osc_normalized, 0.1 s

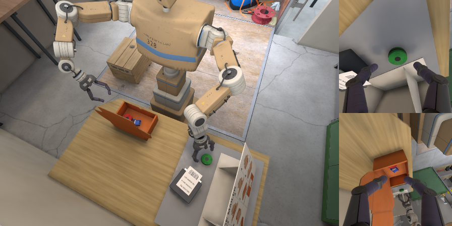R 475 -171 1036, -2 57 -82, -95 24 20, 37, tips 0 -27 146, 0 27 146. L 503 452 942, 16 35 -92, -89 46 1, 82, tips 0 50 146, 0 -49 147. Base. Camera 741 411 1833, -37 -23 -90, -46 89 -4

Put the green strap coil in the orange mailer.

[0.000, 0.000, 0.000, 0.000, 0.000, 0.000, 0.41, 0.000, 0.000, 0.000, 0.000, 0.000, 0.000, 0.003, 0.024, -0.009, 0.012, -0.010, 0.026, -0.31, 0.000, 0.000, 0.000, 0.000, 0.000, 0.000, 0.000, 0.000, 0.000]
